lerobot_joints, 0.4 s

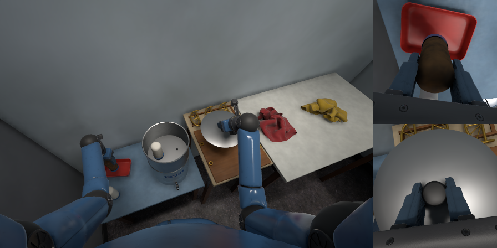R joints 4 4 111 11 -82 162, 569 -207 362, 55 15 -82, 27 -96 0, 33. L joints 25 17 64 0 -81 155, 487 403 157, 0 0 -100, -1 -100 0, 47. Torso joints 719. Base. Camera 103 -3 1054, 57 -3 -82, -5 -100 0
{"right_j1.pos": 4.1, "right_j2.pos": 4.3, "right_j3.pos": 110.9, "right_j4.pos": 11.2, "right_j5.pos": -82.2, "right_j6.pos": 162.2, "right_grip.pos": 35, "left_j1.pos": 24.8, "left_j2.pos": 16.9, "left_j3.pos": 64.1, "left_j4.pos": 0.1, "left_j5.pos": -81.1, "left_j6.pos": 154.7, "left_grip.pos": 50, "t1.pos": 719.3, "forward.pos": 0.0, "left.pos": 0.0, "turn_left.pos": 0.0}

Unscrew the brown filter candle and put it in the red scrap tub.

{"right_j1.pos": 4.0, "right_j2.pos": 4.6, "right_j3.pos": 111.9, "right_j4.pos": 11.1, "right_j5.pos": -83.4, "right_j6.pos": 162.5, "right_grip.pos": 24, "left_j1.pos": 24.8, "left_j2.pos": 16.5, "left_j3.pos": 65.9, "left_j4.pos": 0.1, "left_j5.pos": -82.6, "left_j6.pos": 154.7, "left_grip.pos": 39, "t1.pos": 705.8, "forward.pos": 0.0, "left.pos": 0.1, "turn_left.pos": 0.0}
